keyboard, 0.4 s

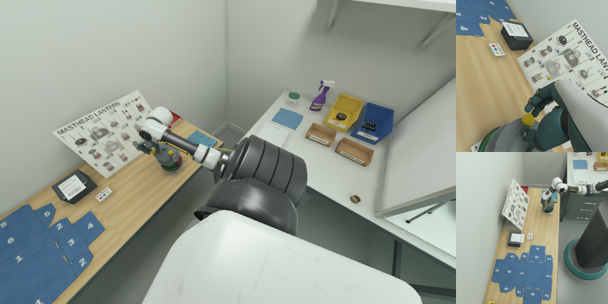R -356 581 426, 0 100 1, -100 0 7, 23, tips 15 28 124, 24 65 125, 6 66 125, -10 41 63, -22 40 58. Base. Head -69 54. Camera 1553, 0 81 59, 100 0 0

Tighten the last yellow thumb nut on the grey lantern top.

> a2 s1 q43 x1 ring 0 0 1 little 1 0 1
